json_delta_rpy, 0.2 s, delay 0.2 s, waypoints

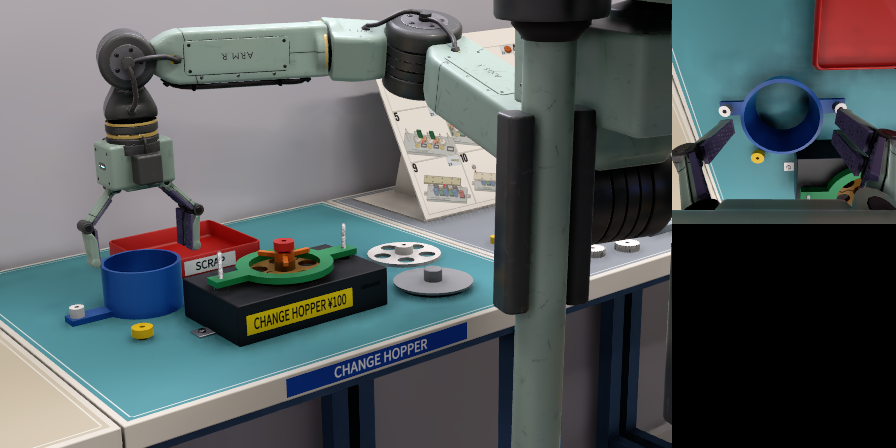R 641 394 69, 0 0 -100, 25 -97 0, 116. Base. Camera -683 594 479, 91 -31 -28, -34 -94 -3

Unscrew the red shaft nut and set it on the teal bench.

{"arm": {"position": {"x": -41.8, "y": -72.6, "z": 47.3}, "rotation": {"roll": 0.0, "pitch": 0.2, "yaw": -25.8}, "grip": 0.63}, "base": {"forward": 0.3, "left": -0.1, "turn_left": 0.0}}
